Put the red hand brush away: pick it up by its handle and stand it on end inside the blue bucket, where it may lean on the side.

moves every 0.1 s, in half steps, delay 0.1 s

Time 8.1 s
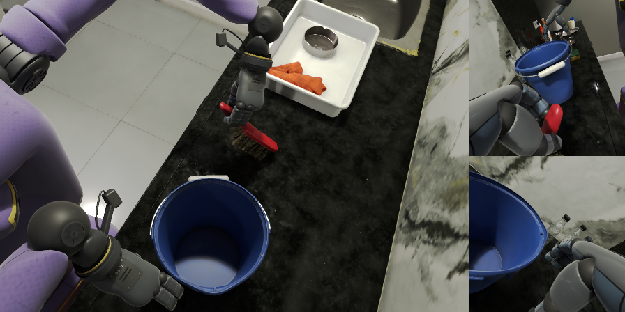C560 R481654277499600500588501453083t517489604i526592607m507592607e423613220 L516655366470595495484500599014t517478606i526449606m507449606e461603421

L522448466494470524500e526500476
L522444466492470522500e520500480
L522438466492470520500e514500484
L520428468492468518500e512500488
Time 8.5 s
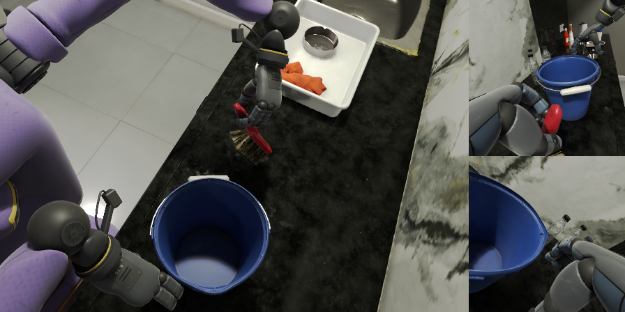C560 R481654277499600500588501453083t517489604i526592607m507592607e423613220 L521644358455588482463500593014t517478606i526449606m507449606e466603417

L518418468490468516500e510498490
L514406466490466514500e504488492
L508400464492468512500
L500394462492472508500
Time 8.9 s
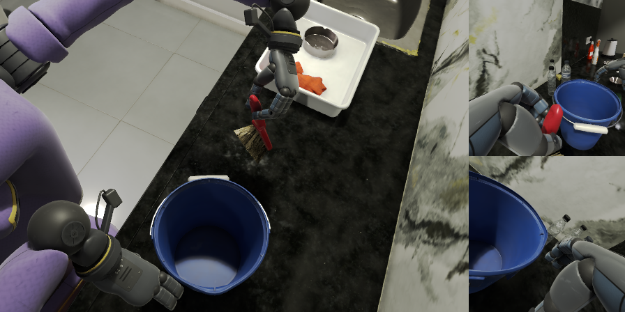C560 R481654277499600500588501453083t517489604i526592607m507592607e423613220 L525626351451580465442500581014t517478606i526449606m507449606e467602415

L494392460494474506500
L485398456496478504500
L477402448496480502500e496468486
L467412436494484504500
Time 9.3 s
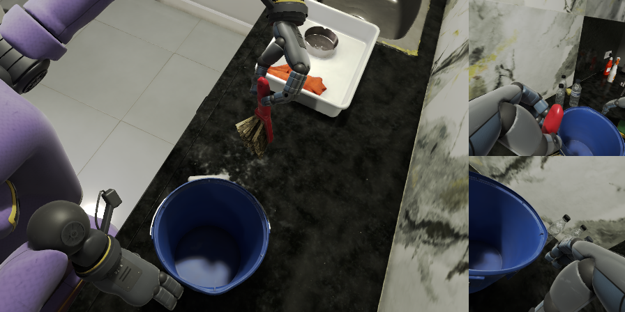C560 R481654277499600500588501453083t517489604i526592607m507592607e423613220 L524605341455576454428500570014t517478606i526449606m507449606e465594413

L463426426494486504500
L457442416492488506500
L455458407490490508500e504478478
L455478403488492508500e512490478
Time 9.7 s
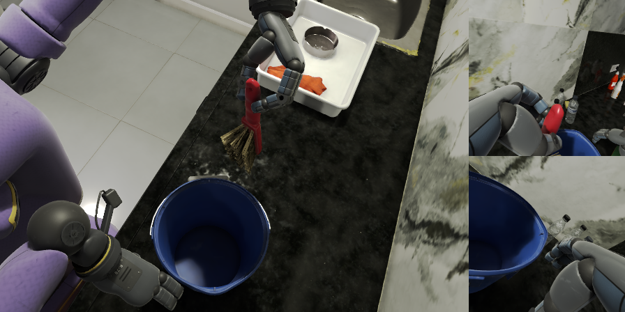C560 R481654277499600500588501453083t517489604i526592607m507592607e423613220 L516591325457572445422500562014t517478606i526449606m507449606e464587410

L457492402486492508500
L461502412486494510500
L467506426488496508500e518500478
L475506446490496506500e516504482
